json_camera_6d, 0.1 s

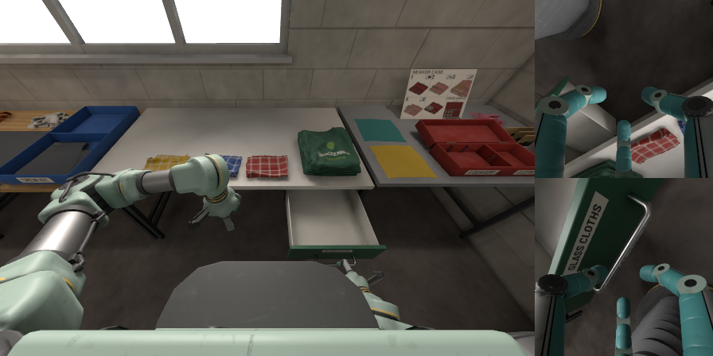R 274 359 670, 0 9 100, 1 100 -9, 44, tips 0 -30 147, 26 15 146, -26 15 146. L -130 122 581, 0 55 84, -99 -11 7, 48, tips 0 32 146, 28 -16 146, -28 -16 147. Base. Head 0 49. Camera 1502, 0 -66 -75
{"right": {"position": [0.274, 0.359, 0.670], "rotation": [1.000, -0.009, 0.003, 0.010, 0.996, -0.092], "gripper": 0.044, "thumb": [0.000, -0.030, 0.147], "index": [0.026, 0.015, 0.146], "middle": [-0.026, 0.015, 0.146]}, "left": {"position": [-0.130, 0.122, 0.581], "rotation": [-0.134, 0.828, -0.545, -0.991, -0.115, 0.070], "gripper": 0.048, "thumb": [0.000, 0.032, 0.146], "index": [0.028, -0.016, 0.146], "middle": [-0.028, -0.016, 0.147]}, "base": [0.000, 0.000, 0.000], "head": [0.000, 0.849]}

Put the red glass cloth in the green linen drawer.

{"right": {"position": [0.280, 0.334, 0.649], "rotation": [1.000, -0.009, 0.004, 0.009, 0.987, -0.162], "gripper": 0.062, "thumb": [0.000, -0.039, 0.147], "index": [0.034, 0.020, 0.146], "middle": [-0.034, 0.020, 0.146]}, "left": {"position": [-0.130, 0.122, 0.580], "rotation": [-0.134, 0.828, -0.545, -0.991, -0.114, 0.070], "gripper": 0.048, "thumb": [0.000, 0.033, 0.147], "index": [0.027, -0.016, 0.146], "middle": [-0.028, -0.016, 0.147]}, "base": [0.000, 0.000, 0.000], "head": [0.000, 0.849]}
